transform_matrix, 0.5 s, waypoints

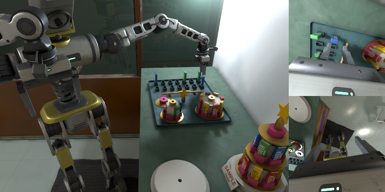R 388 -108 1220, 0 0 -100, 0 -100 0, 110. L 157 789 952, 7 11 -99, 85 -52 1, 35. Base. Camera 887 -159 1525, -69 47 -55, 57 82 -2
right matrix: 1.000 -0.001 0.000 0.388 -0.001 -1.000 0.001 -0.108 0.000 -0.001 -1.000 1.220; gripper: 0.110
left matrix: 0.518 0.852 0.074 0.157 0.845 -0.523 0.110 0.789 0.132 0.006 -0.991 0.952; gripper: 0.035
base: 0.000 0.000 0.000

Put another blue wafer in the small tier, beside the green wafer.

right matrix: 1.000 -0.001 0.000 0.389 -0.001 -1.000 0.001 -0.108 0.000 -0.001 -1.000 1.220
left matrix: 0.505 0.860 0.070 0.152 0.852 -0.510 0.118 0.801 0.137 0.001 -0.991 0.941
